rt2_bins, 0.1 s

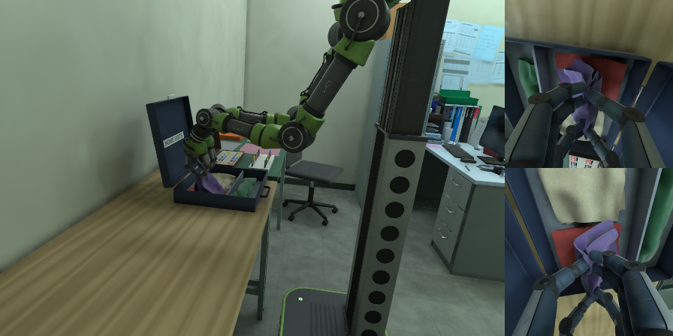R 610 -32 931, -11 12 -99, -99 -1 11, 0, tips 0 -6 143, 12 8 144, -12 7 147. L 609 49 932, -11 -8 -99, 99 1 -12, 0, tips 0 6 143, 12 -12 144, -12 -9 147. Base. Camera 224 1186 1356, 14 -94 -31, -99 -17 5

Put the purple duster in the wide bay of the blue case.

0 131 128 125 128 127 128 255 128 128 128 128 128 128 128 128 128 131 128 124 127 127 127 255 128 128 128 128 128 128 128 128 128 128 128 128
